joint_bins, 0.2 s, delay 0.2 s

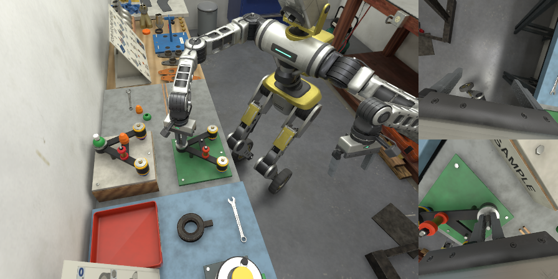R joints 86 10 -91 52 -92 86 12, 575 -78 88, 1 0 -100, 49 -87 0, 13. L joints 133 98 -113 129 -98 109 -92, 303 434 207, 13 22 -97, 87 -50 0, 110. Torso joints 323. Base. Camera 915 416 836, -45 -45 -78, -73 68 3

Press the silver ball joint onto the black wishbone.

128 127 128 127 128 128 127 0 128 128 128 128 128 128 128 255 128 128 128 128
